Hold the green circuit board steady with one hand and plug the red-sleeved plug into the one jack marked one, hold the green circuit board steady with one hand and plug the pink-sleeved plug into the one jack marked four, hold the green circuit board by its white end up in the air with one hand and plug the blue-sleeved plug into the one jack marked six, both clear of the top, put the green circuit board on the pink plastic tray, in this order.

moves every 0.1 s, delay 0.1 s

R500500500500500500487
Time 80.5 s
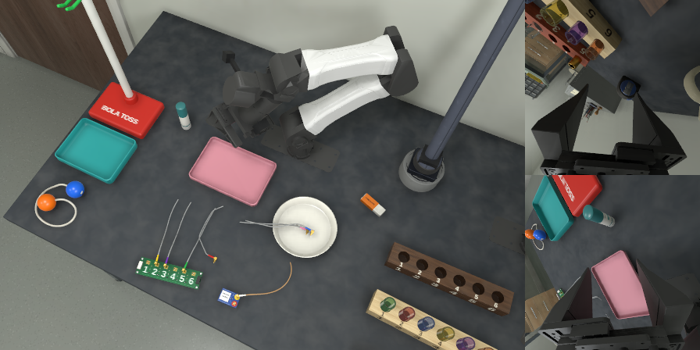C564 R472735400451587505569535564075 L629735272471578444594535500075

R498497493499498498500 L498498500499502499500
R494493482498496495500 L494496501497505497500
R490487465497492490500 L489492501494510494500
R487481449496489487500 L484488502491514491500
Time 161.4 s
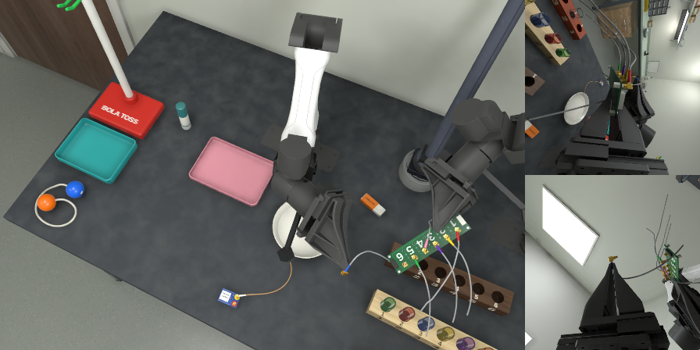C564 R536697299565480427565565539003 L576700313434545440449414492004

R524497514484487515500 L498495503
R525497514484486514500 L498495502498499501500
R526498515484487514500 L498495502498499501500
R529501514485487513500 L498494502498499501500
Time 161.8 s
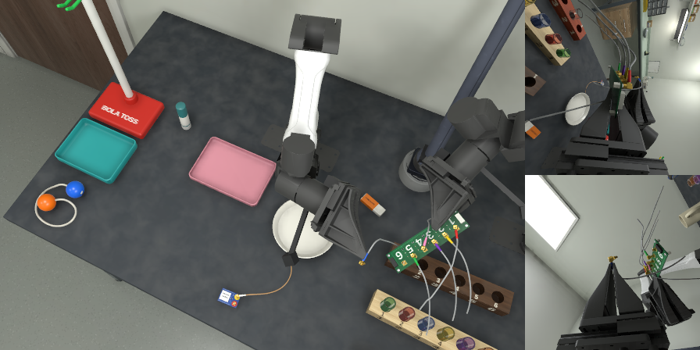C564 R543695303578480441546582534003 L576700314434544439448415494004

R532505512486488512500 L498494502
R529509507490491509500 L499494502498499501500
R523511502 L499494502
R515510500
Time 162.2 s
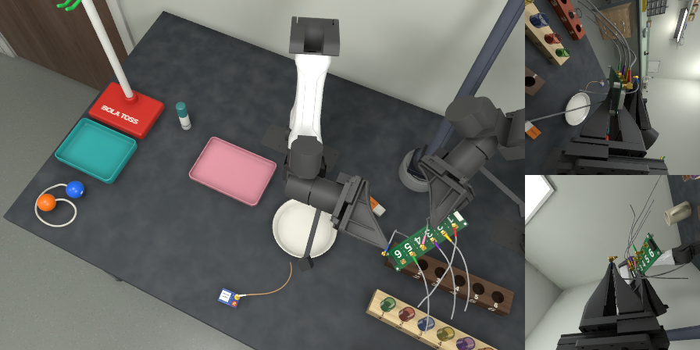C564 R553695307588483455530592524003 L576700315434544438448415495004

hold
hold
hold
hold
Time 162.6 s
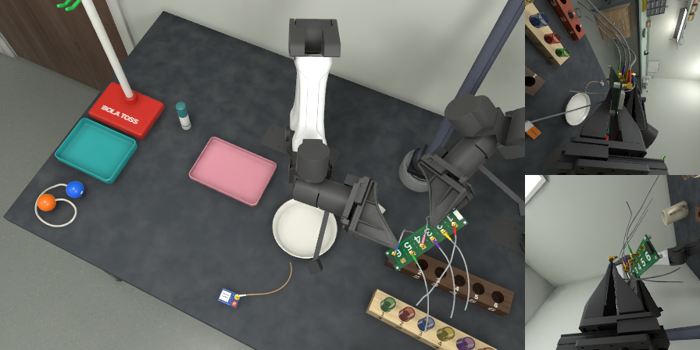C564 R556695307589484458528593522003 L576700315434544438448415496004

hold
hold
hold
R501507499
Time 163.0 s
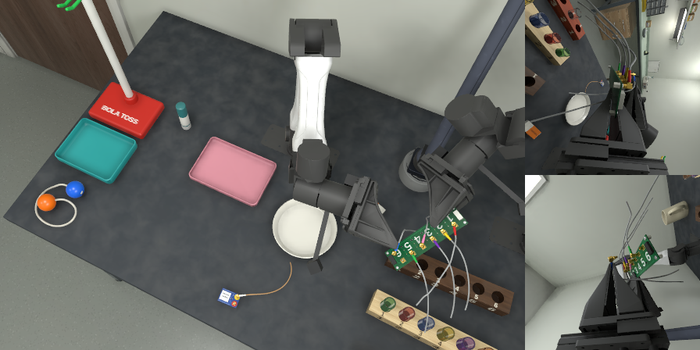C564 R556695307589484458528593522003 L576700315434544438448415496004

hold
hold
R505512499
R508518499
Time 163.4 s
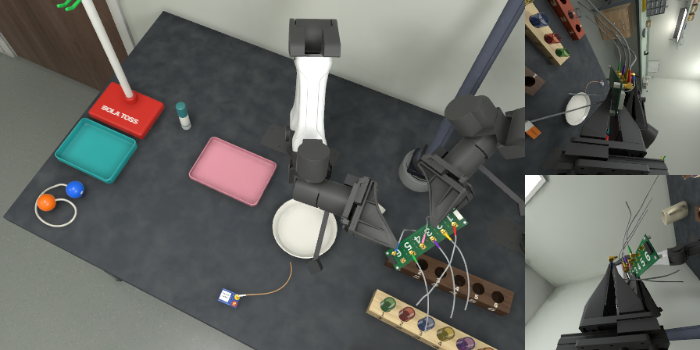C564 R556696307589484458528593522003 L576700315434544438448415496004

R510521500502499500500
R510518501
R507512501
hold
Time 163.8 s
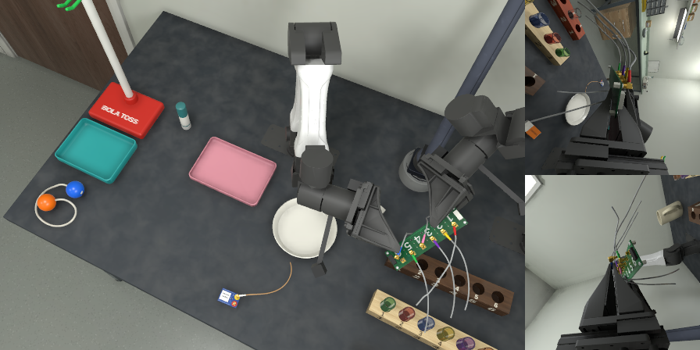C564 R559701307590485458528593525003 L576700315434544438448415496004

hold
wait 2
R502504500
R503505500500500500500
R503506499501500500500
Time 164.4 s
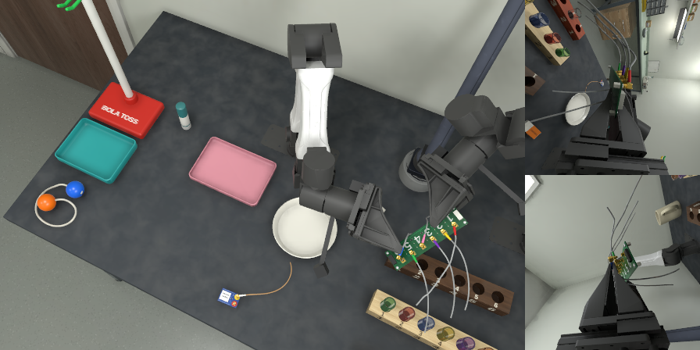C564 R560702307590485459527593525003 L576700315434543438448415496004

R502506499
R502505500500501501500
hold
hold
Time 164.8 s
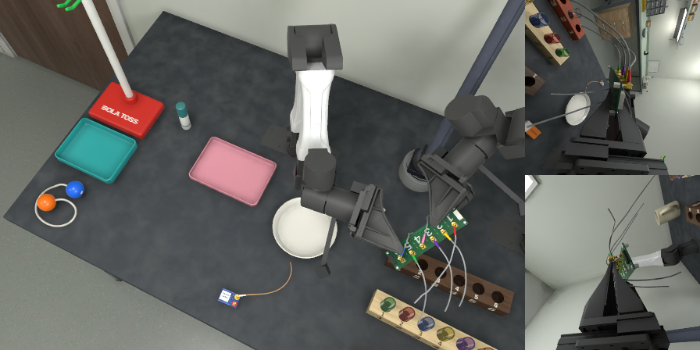C564 R561703307590485459527593525003 L576700315434544438448415496004

hold
hold
hold
hold
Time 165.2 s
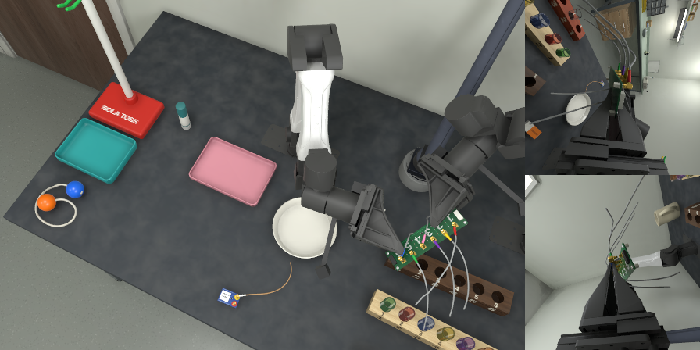C564 R561703307590485459527593524003 L576700315435544438447415496004

hold
hold
R505516505508497500500 L498483498499498507500
R509527509513493500500 L496474497500497512500
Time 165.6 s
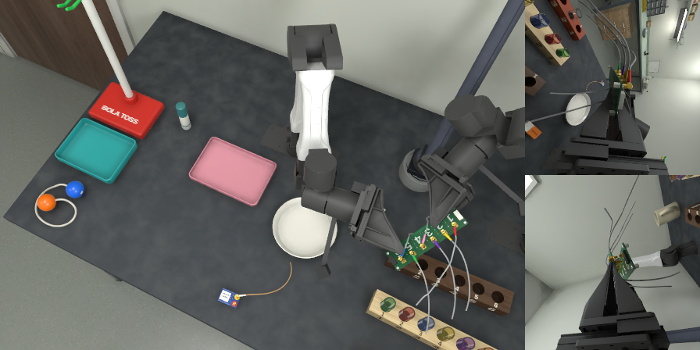C564 R561703307590485459527593524003 L576700315435544438447415496004

R510528510513493501500 L496472497499497513500
hold
R509526508512494501500
hold
hold
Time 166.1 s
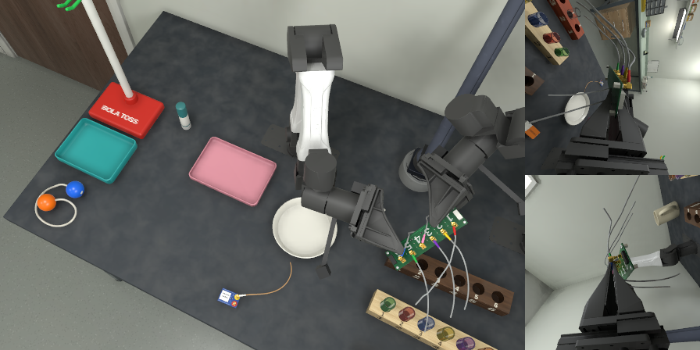C564 R562704308590485460526593525003 L575699315434543438448415495004

hold
R512538513519491501500 L497463496499496517500
R516550519526488501500 L497452495498495521500
R519562525532485501500 L498443494498493526500
R523573531539481502500 L499434492497491530500
R526584538545478502500 L501425491497489535500
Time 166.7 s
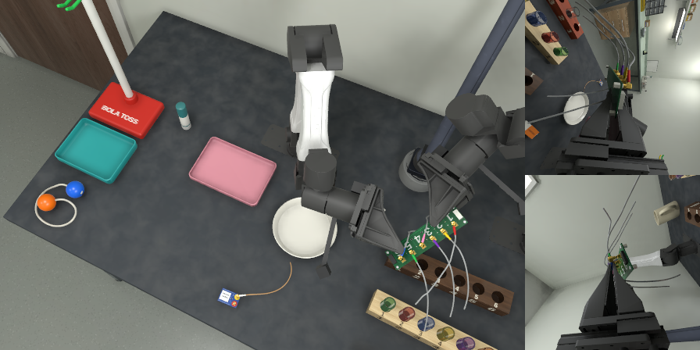C564 R562704308591486460526593526003 L575699315434543439449414495004

R530593545551475502500 L503416489497487539500
R533603553558472502500 L506407488497485544500
R536611563564469502500 L510399486497483547500
R537620573571466501500 L513392485497481551500
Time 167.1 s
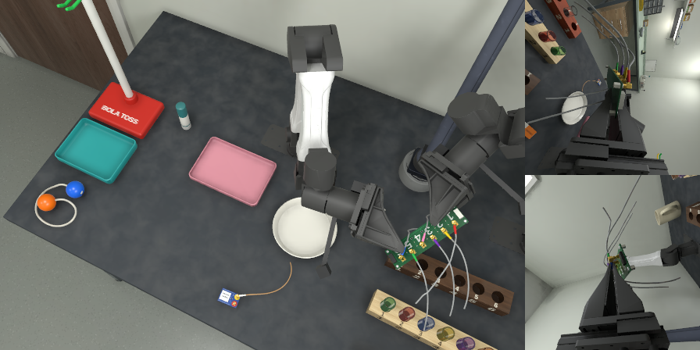C564 R562706308591486461525593527003 L575697315433542438451413494004

R538625580576464501500 L516387484498479554500
R538628582578463502500 L516387483498479555500
R538628579578464502500 L515389483499480554500
R535619571572467502500 L511397485499482550500
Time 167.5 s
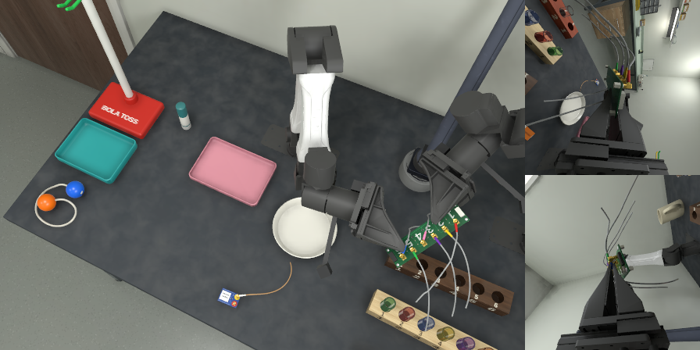C564 R562706309591486462526593527003 L576697315433540438452412495004

R532608561564470502500 L506405487499484545500
R529598551557474503500 L504416489499486540500
R526587542550477503500 L501427491499488535500
R522576534543481503500 L500437492500489530500
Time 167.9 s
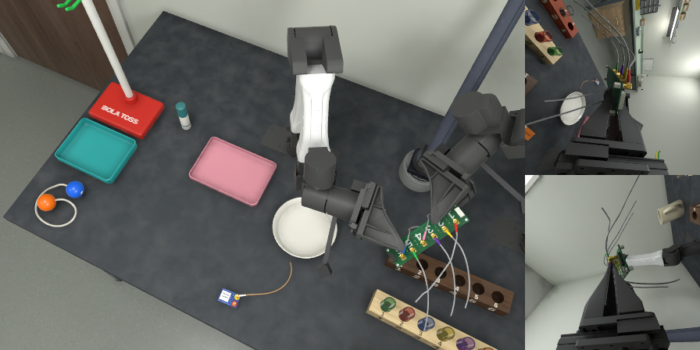C564 R562705309591485461526593525003 L575697316432540438452412496004

R518567524537484502500 L498448493500491524500
R514555518530487502500 L498459495500493519500
R509541511522491502500 L497468496500494513500
R505527505515495501500 L498480497501495508500
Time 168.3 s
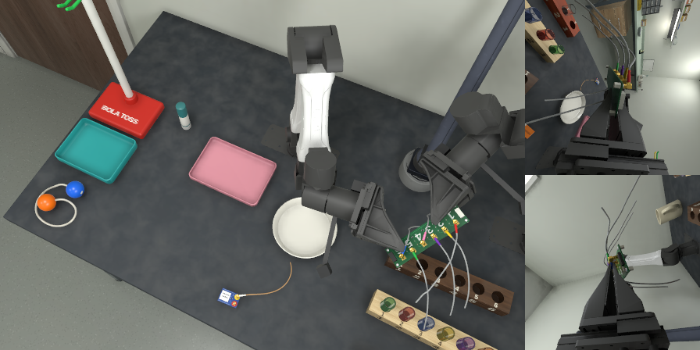C564 R562704309591484461527593524003 L575698316432540439452412495004

R500514500508499501500 L499491498501497503500
R495498497501502500500 L501502499501498498500
R492485495494505500500 L502509500501500494500
R492482496492505500500 L502509500501500494500
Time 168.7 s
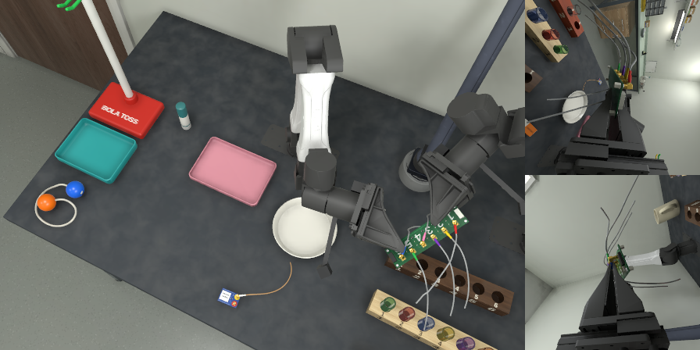C564 R561704308590484460527593524003 L576699316434543438450414493004

R493482497492504500500
R496488498496502500500 L500501500501500498500
R498495499499501500500 L498496500501499500500
R498496499 L498495500500499501500
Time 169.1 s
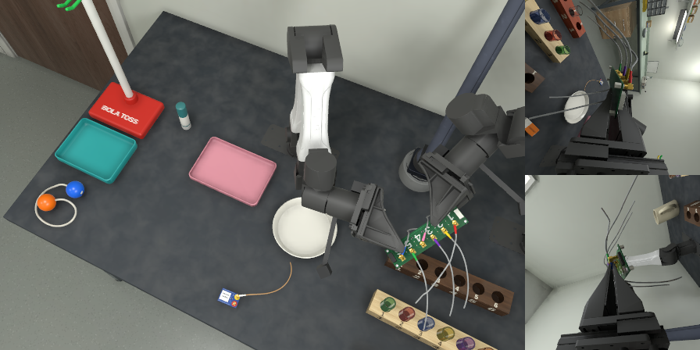C564 R561704308590485460527593524003 L576699316434544438449414493004

R498496499499501500500
hold
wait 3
R499497500499500500510
R500499502499500500507
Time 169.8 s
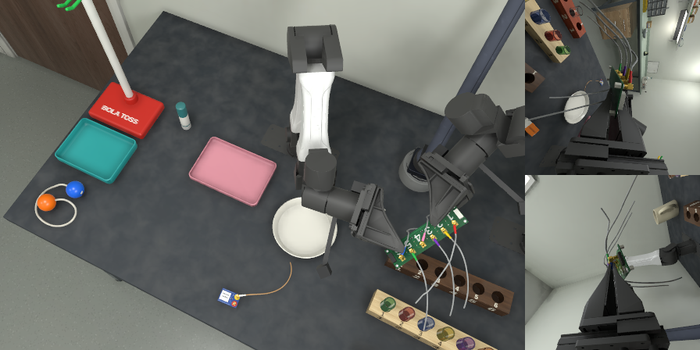C564 R561704308590485460527593524005 L576700316435544438449414493004

hold
hold
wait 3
R495500504
R488501506501501500500
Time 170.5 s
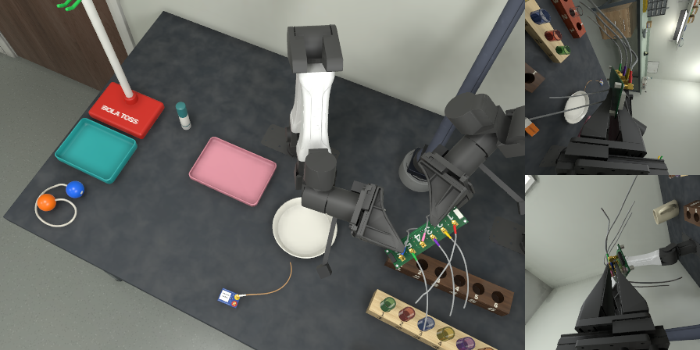C564 R561704308590485460527593524010 L576700316435544438449414493004

R475500509504502500500
R466498510508504499500
R468499507514504496500 L498495499500500501500
R477503503519504493500 L497495499501501500500
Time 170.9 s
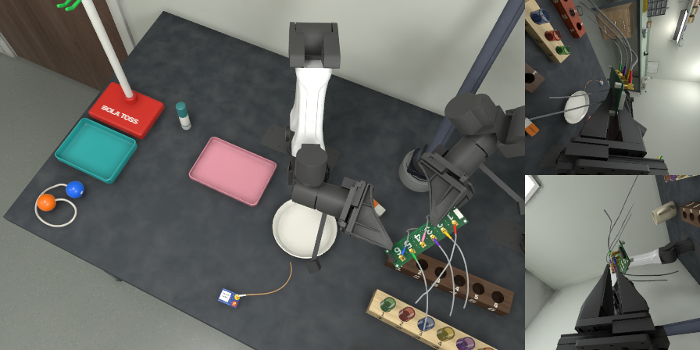C564 R554704310589486457528592527010 L576700316435544438449414493004

R487508500522503491500 L497496499501502499500
R492508499523503490500 L497496499501502498500
R493505498522503490500 L496495500501502497500
R492502496521504490500 L496495500501503497500
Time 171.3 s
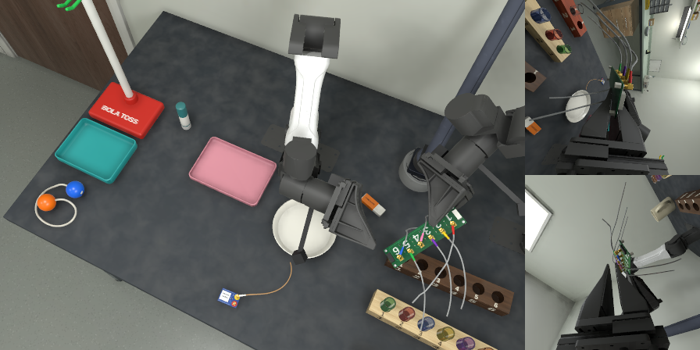C564 R549706310586489451537580546010 L575700315435546440447415493004

R491500495520504489500 L496496500500503497500
R492499496521505489500 L496498500500503496500
R492499497521505489500 L496497499500503496500
R492498497520505489500 L496497499501503497500
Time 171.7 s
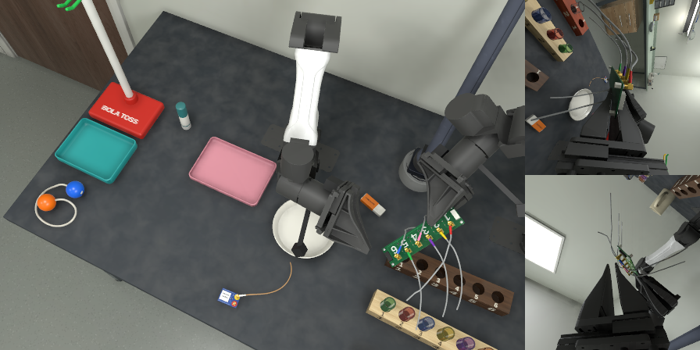C564 R546709310583492445548561563010 L575700316435549443443418494004

R492498497520506489500 L496497499501503497500
R492498498520506489500 L496497500501503497500
R492497499520506488500 L496497500500503496500
R491497499520506488500 L496497500500504496500
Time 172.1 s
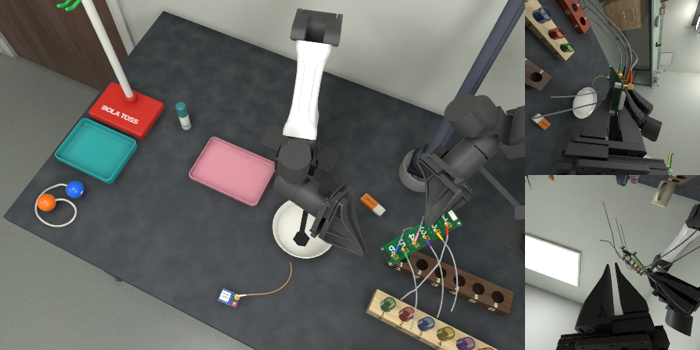C564 R544710309579496439558537573010 L574700316435553446439421494004

R491497499520506488500 L496498500501504497500
R492497499520506488500 L496498500501504497500
R493497500520507488500 L497497500501503497500
R493497501520507489500 L497496500501503497500
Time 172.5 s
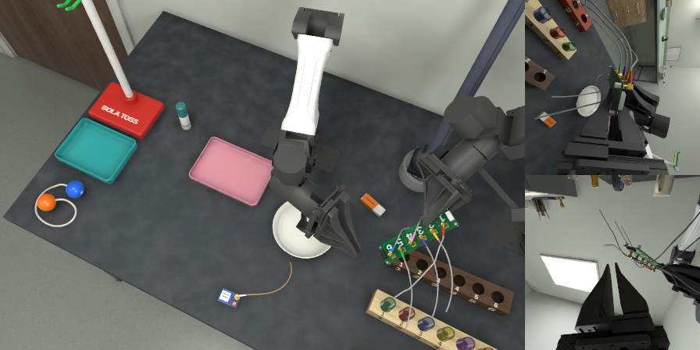C564 R542710309575501434566509575010 L573701316436557449435424496004

R493497501520507489500 L496497500501503497500
R492496501519507488500 L496498500500504497500
R493497502519507488500 L496497501500504497500
R493497503519507488500 L496497501500504497500
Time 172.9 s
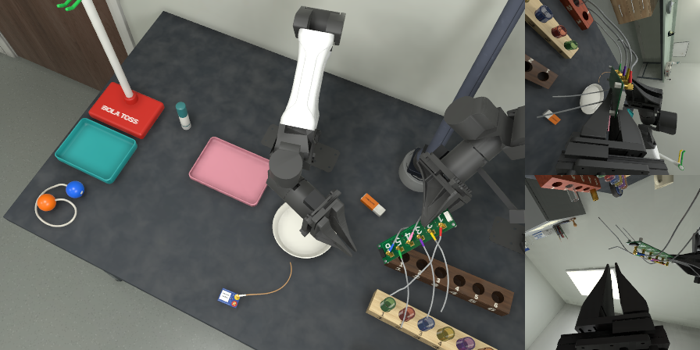C564 R540711310570508430571482569010 L572701316436560452432427498004

R494496503520507488500 L496496501501503497500
R494496503520508488500 L496497500501503497500
R494496503519508488500 L496497500501504497500
R494497503518507489500 L496498499501504497500
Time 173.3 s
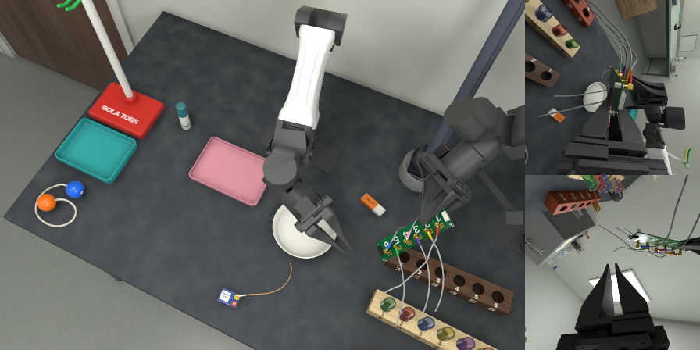C564 R539712311567515427571457556010 L572702317437564456429430500004

R495496502513505493500
hold
R498497499503502498500
hold
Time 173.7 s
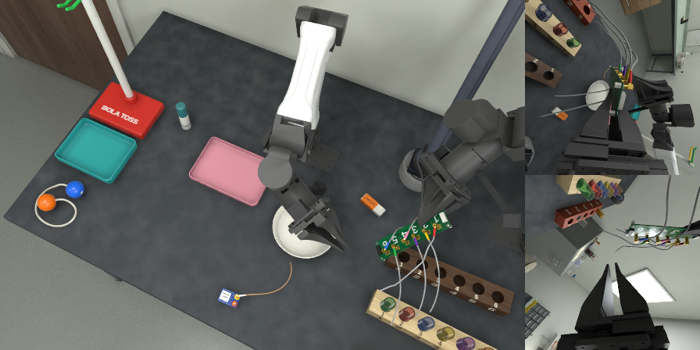C564 R538712312564521426569443544010 L571702317438566458427432501004

hold
R497499499
R497499499501502499540 L497496500
R496500500507504496540 L496497500500502499500
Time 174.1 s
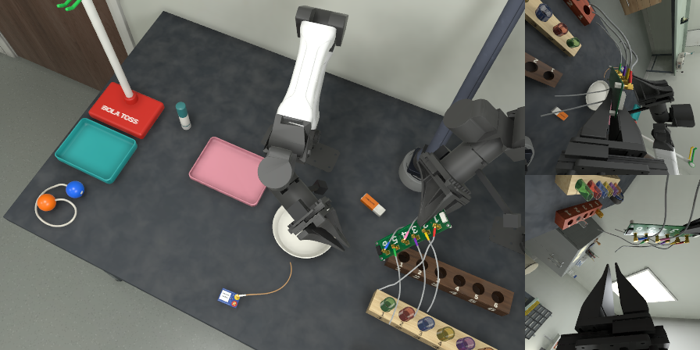C564 R538711312564521426569441543010 L571702317438566458427432501004

R495501502513506492540 L496497500500503498500
R494501503518507490519 L496497501500504498500
R494501503520508489500 L496497501501504498500
R494501504520508488500 L496498501501504498500
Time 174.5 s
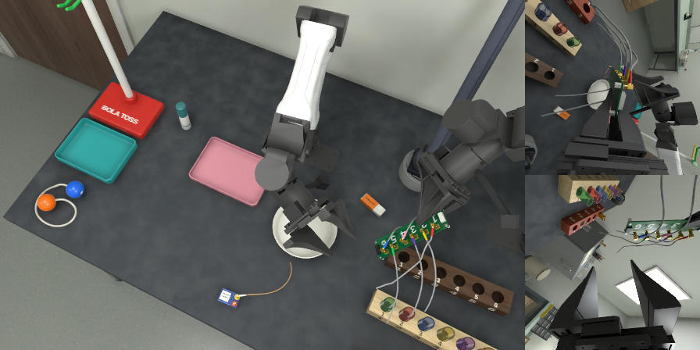C564 R537712313562525426566432533058 L571702317438568460425433503004

R494502505521508488500 L495497500501504498500
R494502505521508488500 L495497500501504497500
R495502505521508488500 L494496500501504497500
R496501505521509489500 L494497501501504498500
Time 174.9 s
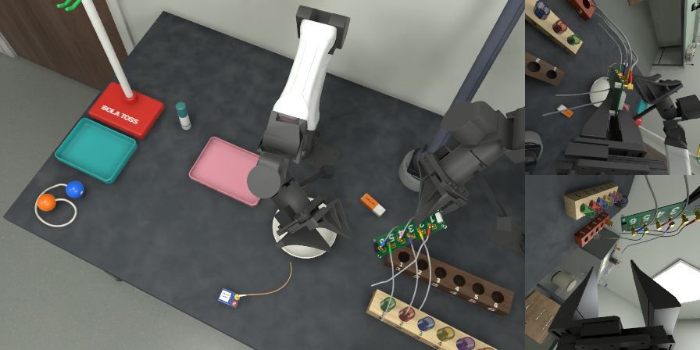C564 R535713315561534428557419510058 L570703317439571464423436505004

R496501505521509489500 L494497501501504498500
R495501505521509489500 L494497501501504498500
R495502505521508488500 L494497501501504498500
R496502505521508488500 L494498501501504498500
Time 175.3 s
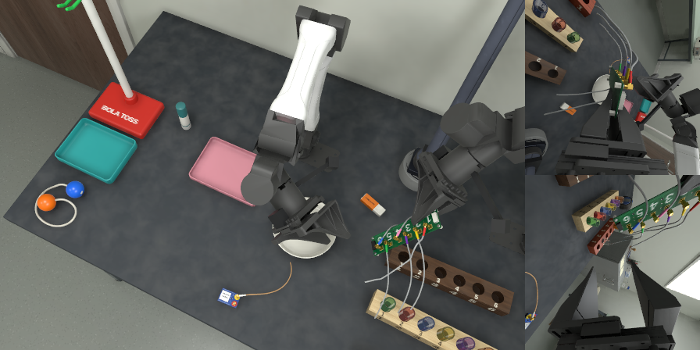C564 R535714318559543432546412484058 L569703318440574468421439507004

R496502506521508489500 L494498501501504498500
R496501506520509489500 L493498501501504498500
R495501506521509489500 L493498501501504498500
R496501505521508489500 L493498501501504498500
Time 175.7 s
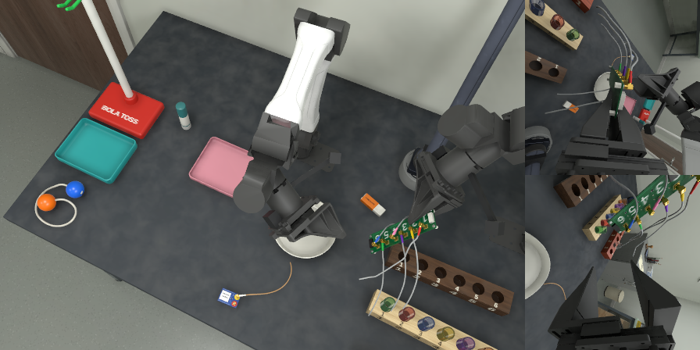C564 R534715320560550438531414460058 L568704318442576472419442510004

R496501504521508489500 L493498501501504498500
R497501505521508489500 L492498502501505498500
R497501505521509489500 L492499502501505498500
R497501505521508489500 L492499502501504498500
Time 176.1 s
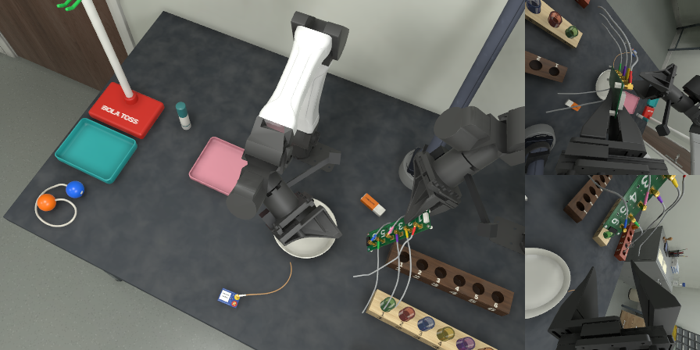C564 R533716322562556445516423438058 L566705319443579476418445513004

R496501505521508489500 L492498501501504499500
R496501505522508490500 L491498501501504499500
R496500505522508490500 L491499501501504498500
R497500504521508490500 L491499502501504498500
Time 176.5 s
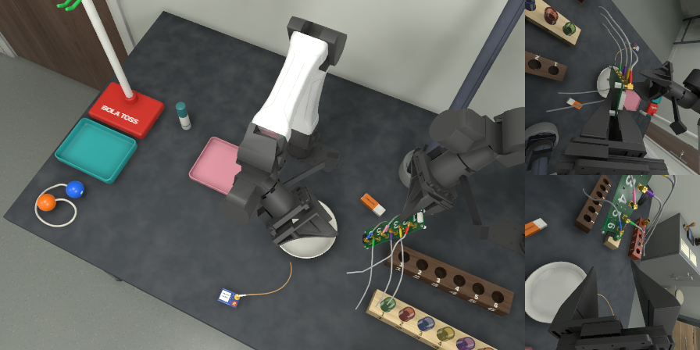C564 R533716325566560454500439421058 L564705320445581480417447516004

R497500504521508489500 L491499502502505498500
R497501504521508489500 L491500502502505498500
R496500504522507489500 L490500502502504499500
R496499503521507490500 L490500502501504499500
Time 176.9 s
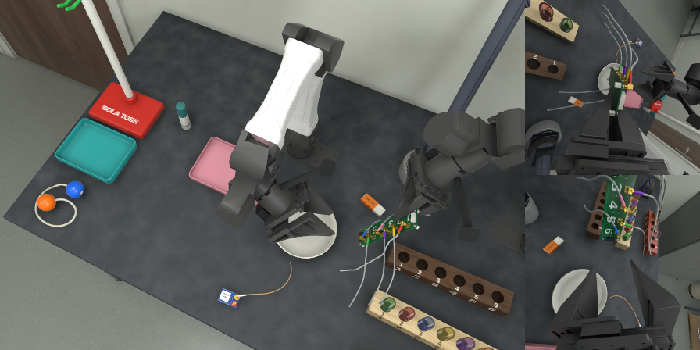C564 R533717327570561463486461409058 L562707321447583484416450519004

R497499502521507490500 L490500502501504498500
R501501500521507490500 L489501502501504498500
R505504499520507490500 L488501502502504498500
R511507496515505493500 L489502502502504498500
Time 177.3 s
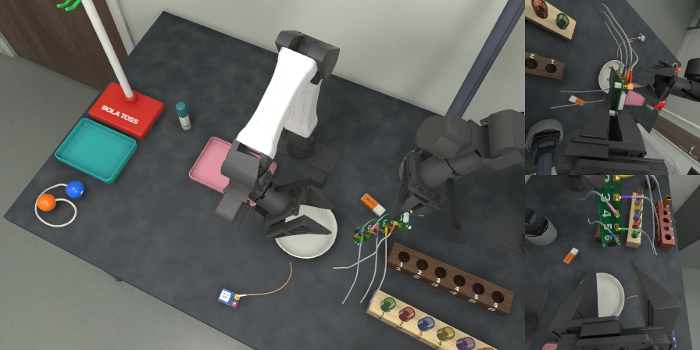C564 R532717328575560473476487404058 L560708322449585488415452521004

R516509494508503495500 L491502501502504499500
R515509495
hold
hold
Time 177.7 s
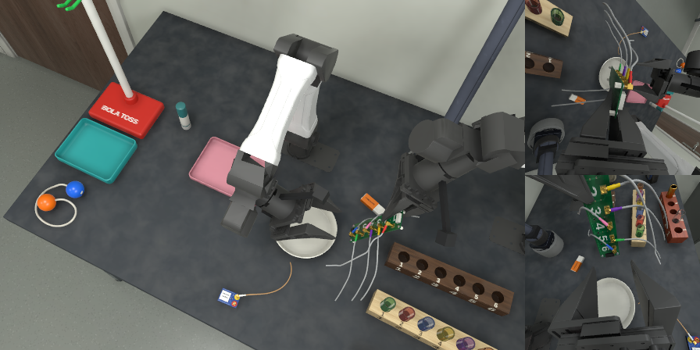C564 R536719326578558477471500404058 L558710322451587492414454523004

hold
hold
hold
hold
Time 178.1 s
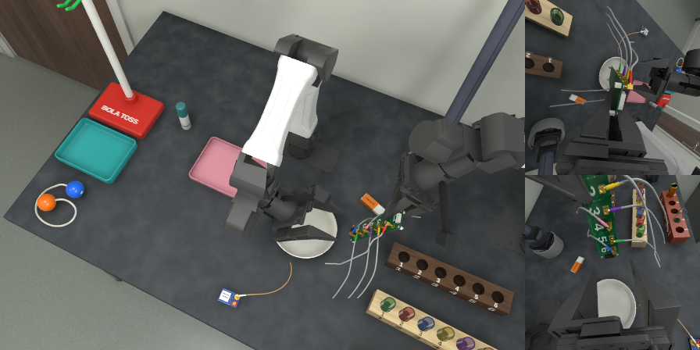C564 R536720326578558477471501404058 L558710322451587492414454523004

hold
hold
R513508499501500499500
R524516498502500499500
R529517498501500499500
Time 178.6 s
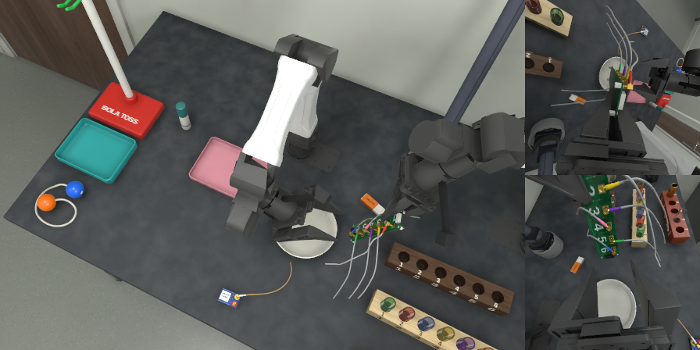C564 R537720326578558477471501404058 L558710322451587492414454523004

R526512497499501499500
R517505498
hold
R505500501
